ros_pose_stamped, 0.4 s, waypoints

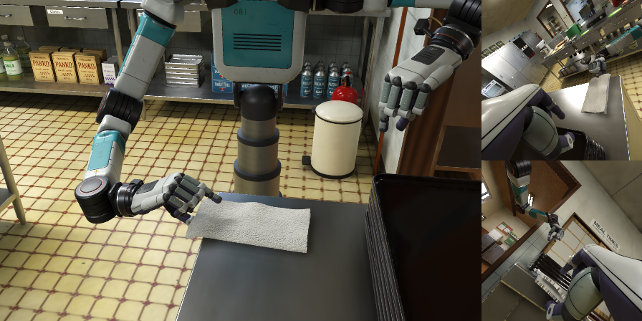R 464 -49 814, 6 87 -48, 3 48 88, 31, tips 15 13 122, 15 82 123, 6 36 87, -9 31 78, -19 32 71. L 431 267 1002, 11 -13 -98, -64 75 -17, 11, tips 15 -26 122, 15 -69 123, 6 -37 87, -9 -32 78, -18 -32 70. Camera 1120 109 1321, -85 -12 -51, -14 99 0
right_pose: {position: {x: 0.4643, y: -0.0487, z: 0.8142}, orientation: {x: 0.030, y: 0.860, z: 0.509, w: 0.020}}
right_gripper: {position: 0.0305}
right_thumb: {thumb_x: 0.0151, thumb_y: 0.0135, thumb_z: 0.1219}
right_index: {index_x: 0.0151, index_y: 0.0815, index_z: 0.1229}
right_middle: {middle_x: 0.0062, middle_y: 0.0364, middle_z: 0.0869}
right_ring: {ring_x: -0.0088, ring_y: 0.0312, ring_z: 0.0784}
right_little: {little_x: -0.0186, little_y: 0.0322, little_z: 0.0705}
left_pose: {position: {x: 0.4305, y: 0.2672, z: 1.0018}, orientation: {x: -0.343, y: 0.935, z: -0.081, w: 0.031}}
left_gripper: {position: 0.0114}
left_thumb: {thumb_x: 0.0146, thumb_y: -0.0262, thumb_z: 0.1218}
left_index: {index_x: 0.0150, index_y: -0.0686, index_z: 0.1227}
left_middle: {middle_x: 0.0063, middle_y: -0.0366, middle_z: 0.0871}
left_ring: {ring_x: -0.0086, ring_y: -0.0318, ring_z: 0.0782}
left_little: {little_x: -0.0182, little_y: -0.0324, little_z: 0.0702}

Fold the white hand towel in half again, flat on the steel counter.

right_pose: {position: {x: 0.4641, y: -0.0504, z: 0.8210}, orientation: {x: 0.031, y: 0.873, z: 0.487, w: 0.018}}
right_gripper: {position: 0.0302}
right_index: {index_x: 0.0150, index_y: 0.0818, index_z: 0.1229}
right_middle: {middle_x: 0.0062, middle_y: 0.0357, middle_z: 0.0866}
right_ring: {ring_x: -0.0089, ring_y: 0.0312, ring_z: 0.0776}
right_little: {little_x: -0.0176, little_y: 0.0325, little_z: 0.0702}
left_pose: {position: {x: 0.4302, y: 0.2675, z: 1.0019}, orientation: {x: -0.343, y: 0.935, z: -0.081, w: 0.031}}
left_thumb: {thumb_x: 0.0142, thumb_y: -0.0255, thumb_z: 0.1211}
left_middle: {middle_x: 0.0063, middle_y: -0.0358, middle_z: 0.0867}
left_ring: {ring_x: -0.0086, ring_y: -0.0313, ring_z: 0.0771}
left_little: {little_x: -0.0175, little_y: -0.0329, little_z: 0.0704}
